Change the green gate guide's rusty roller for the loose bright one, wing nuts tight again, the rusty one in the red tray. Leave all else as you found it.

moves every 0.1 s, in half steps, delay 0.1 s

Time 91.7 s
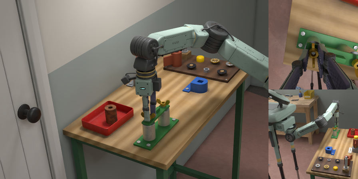C528 R498688559500600500537500593019e561646621

hold
hold
R500500500500500500500
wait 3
R500500502500500500510
R500500502500500500509
hold
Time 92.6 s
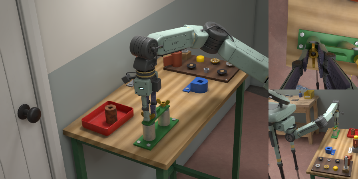C528 R498688559500600499541500591019e561647621

hold
R500496498
R500484500
R500470500502500502472
R498460498500496506500
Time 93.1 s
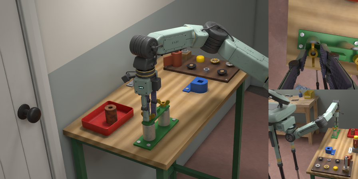C528 R498687560500600499541500591028e561646621

R494462494499486518500e509494509
R485478489503470538500e514514535
R481490481506458556500e511536551
R476492478510450567500e508556558
R479494479512454565500e509554551
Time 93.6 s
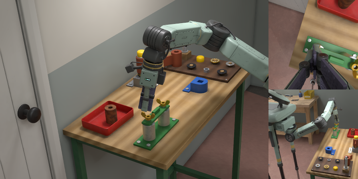C528 R495679557473596499520506598000e564648626

R485506485511470547500e510534535
R491516491508482530500
R496522496505492512500
R496520506
R491512519
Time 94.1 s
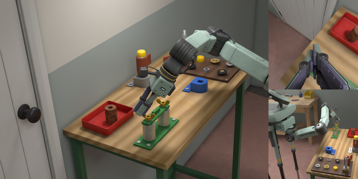C528 R491681554440580496492500600000e566657635

R490504531
R497500538
R504498534
R503500520
hold
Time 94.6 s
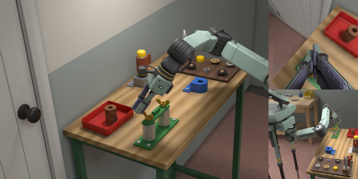C528 R490682561440580496493500600000e569659640

R500500500
hold
R508500503
R527500514
R545502515
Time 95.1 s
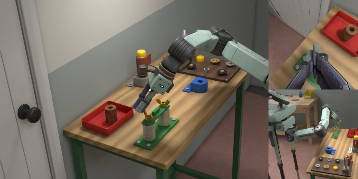C528 R492682562440580496493500600000e570659640

R550502499
R545504479
R527502458
R505502450
R481502453
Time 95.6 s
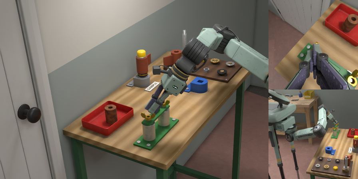C528 R502683558440580496493500600000e573657642

R464504464
R449502487
R449502511
R460502537e503520514
R481500549
